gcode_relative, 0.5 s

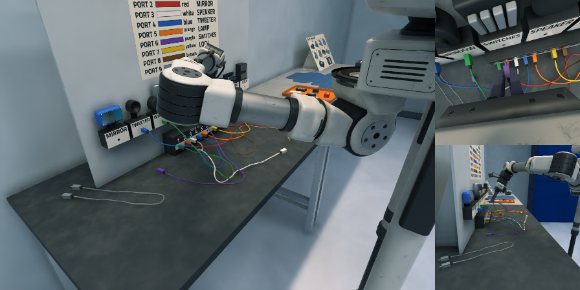R 784 -63 173, 47 0 -89, -1 -100 -1, 12. Base. Camera 159 556 497, 56 -68 -47, -78 -62 -4

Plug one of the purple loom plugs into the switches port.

G91 G1 X13.6 Y-0.5 Z-6.2 A-0.2 B-0.1 C0.5 S0.0
